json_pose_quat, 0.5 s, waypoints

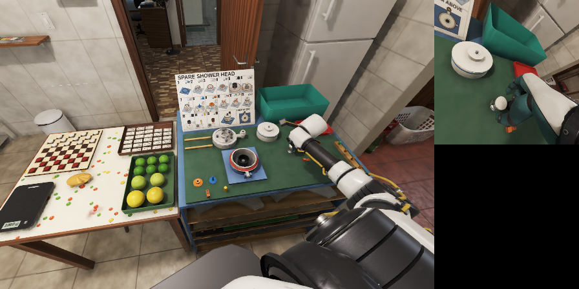R 399 -652 73, 0 0 -100, 65 -76 0, 35, tips 15 12 125, 15 81 126, 6 44 74, -10 40 66, -21 39 60. Base. Camera 61 -45 701, 59 -33 -73, -48 -87 0
{"arm": {"position": [0.399, -0.652, 0.073], "rotation": [0.002, -0.939, -0.344, 0.000], "gripper": 0.035, "thumb": [0.015, 0.012, 0.125], "index": [0.015, 0.081, 0.126], "middle": [0.006, 0.044, 0.074], "ring": [-0.010, 0.040, 0.066], "little": [-0.021, 0.039, 0.060]}, "base": [0.000, 0.000, 0.000]}

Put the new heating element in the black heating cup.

{"arm": {"position": [0.398, -0.651, 0.055], "gripper": 0.028, "thumb": [0.015, 0.015, 0.125], "index": [0.015, 0.076, 0.126]}}
